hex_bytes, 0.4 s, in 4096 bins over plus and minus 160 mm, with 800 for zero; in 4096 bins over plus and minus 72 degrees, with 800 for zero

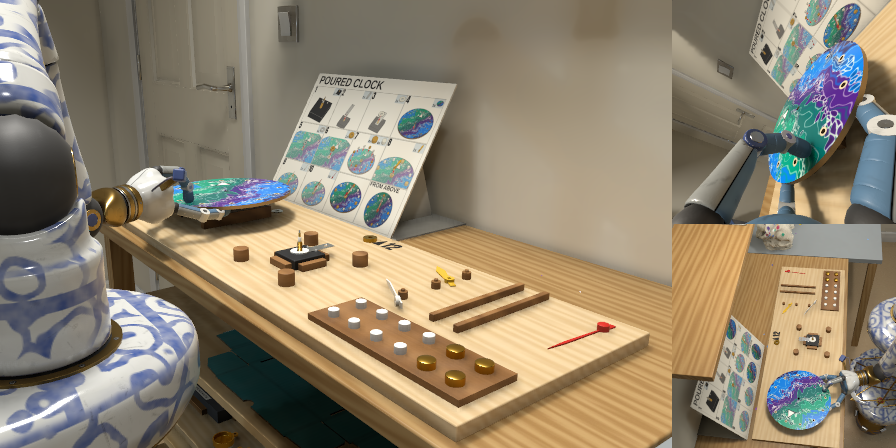R -247 255 1145, 52 -1 85, 1 100 0, 96, tips 0 23 119, 60 41 145, -60 42 144. Base. Camera 355, 0 28 96, 100 1 0

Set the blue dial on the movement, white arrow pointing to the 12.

AEC74C6B580CA447FA6928008008007FA81482E803801832800800800
